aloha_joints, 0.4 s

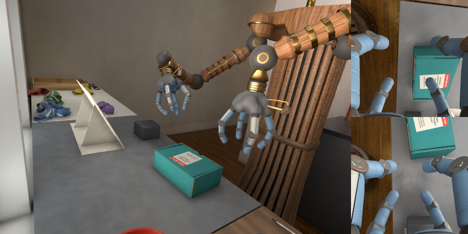R joints 49 47 -62 96 76 -95 80, 708 -169 1072, 2 58 -82, 69 -60 -41, 70, tips 0 -45 179, 44 0 179, 0 45 179, -45 0 179. L joints 39 107 -120 105 99 -57 -70, 671 210 1062, 2 0 -100, 64 77 1, 105, tips 0 62 179, 62 0 179, 0 -62 179, -62 0 179. Torso joints 478. Base. Camera 1262 598 1323, -57 -77 -29, -82 56 11
[0.685, 1.863, -2.096, 1.834, 1.727, -0.988, -1.228, 0.54, 0.000, 0.062, 0.179, 0.062, 0.000, 0.179, 0.000, -0.062, 0.179, -0.062, 0.000, 0.179, 0.854, 0.826, -1.091, 1.668, 1.327, -1.650, 1.402, 0.36, 0.000, -0.045, 0.179, 0.044, 0.000, 0.179, 0.000, 0.045, 0.179, -0.045, 0.000, 0.179, 0.478, 0.000, 0.000, 0.000]

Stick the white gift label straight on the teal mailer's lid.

[0.824, 1.874, -2.026, 1.932, 1.717, -1.046, -1.249, 0.54, 0.000, 0.063, 0.179, 0.062, 0.000, 0.179, 0.000, -0.062, 0.179, -0.062, 0.000, 0.179, 0.937, 0.843, -1.104, 1.791, 1.309, -1.747, 1.488, 0.36, 0.000, -0.045, 0.179, 0.044, 0.000, 0.179, -0.001, 0.045, 0.178, -0.045, 0.000, 0.178, 0.477, 0.000, 0.000, 0.000]
